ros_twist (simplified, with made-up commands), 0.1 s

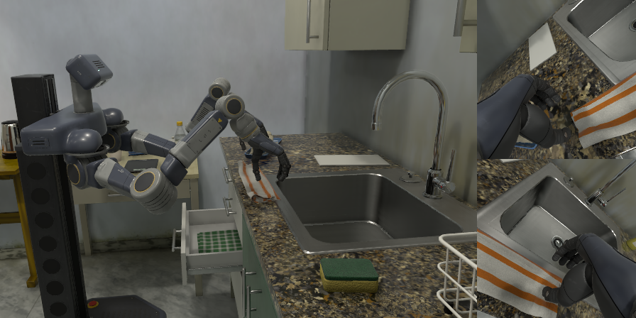R 610 -306 972, 0 0 -100, 100 0 0, 47, tips 14 16 125, 21 78 126, 4 78 125, -12 78 121, -28 81 109. L 609 -12 989, 0 0 -100, -100 0 0, 47, tips 15 -16 125, 21 -77 125, 4 -78 126, -12 -78 121, -28 -81 109. Base. Camera 389 -1378 1334, 12 95 -27, 99 -13 -1

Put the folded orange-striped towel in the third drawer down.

right_twist: {linear: {x: 0.002, y: 0.001, z: -0.041}, angular: {x: 0.00, y: 0.00, z: 0.00}}
right_gripper: {position: 0.048}
right_thumb: {thumb_x: 0.000, thumb_y: 0.000, thumb_z: 0.000}
right_index: {index_x: 0.000, index_y: 0.000, index_z: 0.000}
right_middle: {middle_x: 0.000, middle_y: 0.000, middle_z: 0.000}
right_ring: {ring_x: 0.000, ring_y: 0.000, ring_z: 0.000}
right_little: {little_x: 0.000, little_y: 0.000, little_z: 0.000}
left_twist: {linear: {x: -0.020, y: -0.121, z: -0.093}, angular: {x: 0.00, y: 0.00, z: 0.00}}
left_gripper: {position: 0.047}
left_thumb: {thumb_x: 0.000, thumb_y: 0.000, thumb_z: 0.000}
left_index: {index_x: 0.000, index_y: 0.000, index_z: 0.000}
left_middle: {middle_x: 0.000, middle_y: 0.000, middle_z: 0.000}
left_ring: {ring_x: 0.000, ring_y: 0.000, ring_z: 0.000}
left_little: {little_x: 0.000, little_y: 0.000, little_z: 0.000}
cmd_vel: {linear: {x: 0.000, y: 0.000}, angular: {z: 0.00}}
